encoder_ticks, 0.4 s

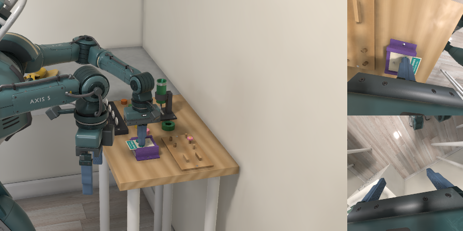R joints -21 124 36 104 123 -92 32, 392 -337 309, 0 0 -100, 0 100 0, 110. L joints 73 59 -82 105 79 -86 157, 441 283 51, 1 1 -100, -93 -36 -1, 0. Torso joints 356. Base. Camera 588 -1384 976, -2 90 -44, 100 5 4
1811,3460,2457,3236,3451,1004,2409,110,2877,2719,1118,3247,2952,1068,3834,0,356,0,0,2048

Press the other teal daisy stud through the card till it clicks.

1806,3466,2459,3229,3454,1005,2407,110,2863,2715,1109,3235,2944,1085,3829,0,355,0,0,2048
